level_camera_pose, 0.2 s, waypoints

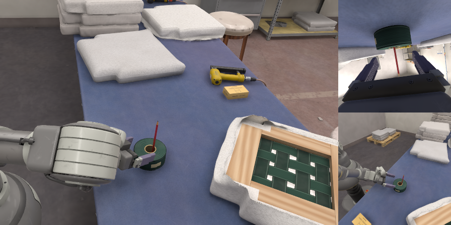R -20 714 723, 61 38 69, -75 0 66, 94. Camera 799, 7 61 79, 99 -11 0
R495678431561538569425500566094

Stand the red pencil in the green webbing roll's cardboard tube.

R490678425561538569425500566094
